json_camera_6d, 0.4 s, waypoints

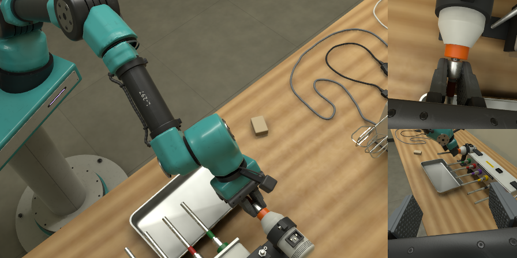R -401 142 797, 98 -9 18, 20 57 -80, 94. L 127 162 950, 49 75 44, -75 62 -22, 17. Camera 978, -11 -56 -82
{"right": {"position": [-0.401, 0.142, 0.797], "rotation": [0.034, -0.816, -0.577, 0.200, 0.572, -0.796], "gripper": 0.094}, "left": {"position": [0.127, 0.162, 0.950], "rotation": [0.439, 0.225, -0.870, -0.754, 0.618, -0.221], "gripper": 0.017}}

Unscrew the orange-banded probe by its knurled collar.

{"right": {"position": [-0.401, 0.142, 0.797], "rotation": [0.034, -0.816, -0.577, 0.200, 0.572, -0.796], "gripper": 0.094}, "left": {"position": [0.126, 0.161, 0.950], "rotation": [0.606, 0.109, -0.788, -0.760, 0.370, -0.534], "gripper": 0.000}}
